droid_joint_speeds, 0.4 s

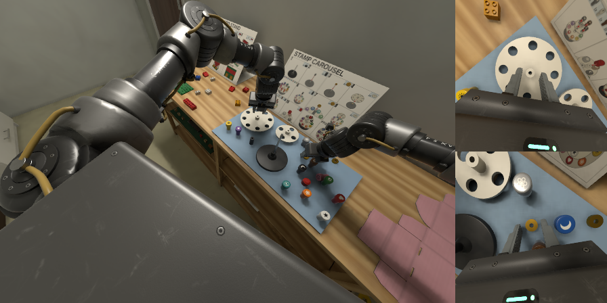R joints 86 16 -104 88 -58 -18 -51, 604 -68 33, 32 19 -93, 50 -87 0, 39. L joints 100 15 -124 74 -60 -4 -7, 690 224 86, 35 15 -93, 38 -92 0, 36. Torso joints 673. Camera 110 38 597, 47 30 -83, 54 -84 0

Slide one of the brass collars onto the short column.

[-0.02, 0.00, -0.01, -0.01, 0.02, -0.01, -0.02, 0.64, 0.00, 0.00, 0.00, 0.00, 0.00, 0.00, 0.00, 0.68, 0.000]
